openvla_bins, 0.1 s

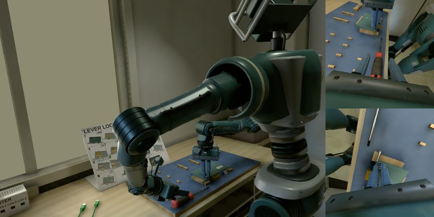R 192 287 1056, 6 98 19, -95 0 31, 8. L 65 306 895, 70 33 63, 64 10 -76, 50. Base. Camera 550, -7 -98 -19

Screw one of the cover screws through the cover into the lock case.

128 128 128 129 151 132 42 128 128 128 128 128 128 115 128 128 128
